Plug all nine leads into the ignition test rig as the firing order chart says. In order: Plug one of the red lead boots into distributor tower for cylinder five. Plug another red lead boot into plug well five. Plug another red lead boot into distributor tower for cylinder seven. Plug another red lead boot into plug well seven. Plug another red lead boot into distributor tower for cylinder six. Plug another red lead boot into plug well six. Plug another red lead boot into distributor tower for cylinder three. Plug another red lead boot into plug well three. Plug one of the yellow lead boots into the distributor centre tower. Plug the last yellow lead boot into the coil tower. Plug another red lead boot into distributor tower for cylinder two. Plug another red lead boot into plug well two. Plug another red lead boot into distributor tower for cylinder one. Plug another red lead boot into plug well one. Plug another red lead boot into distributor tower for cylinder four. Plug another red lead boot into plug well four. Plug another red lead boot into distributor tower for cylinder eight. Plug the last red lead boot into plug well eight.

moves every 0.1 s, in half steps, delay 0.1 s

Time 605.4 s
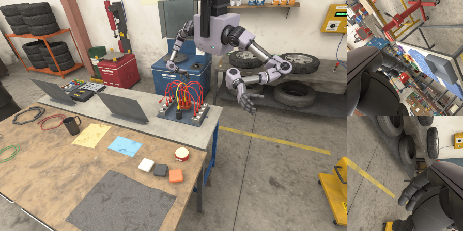C538 R512721675543576452572504570023t515528625i522566625m505566625r489540566l473538560e504624723 L605644448581518445558470576096t515512623i526395624m505394625r484394622l460398603e656628512

B550475571
B552475574
B553475575
B550476572
B546478566
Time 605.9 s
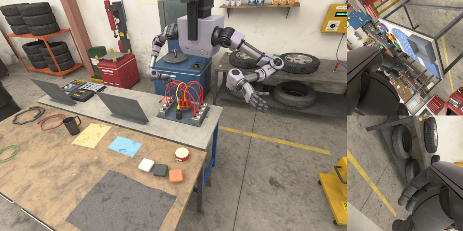C538 R468721648554576465551504586023t515528625i522566625m505566625r489540566l473538560e448624692 L618644454593518468536470588096t515512623i526395624m505394625r484394622l460398603e651627529

B540481557
B532484546
B522489532
B511494518
hold
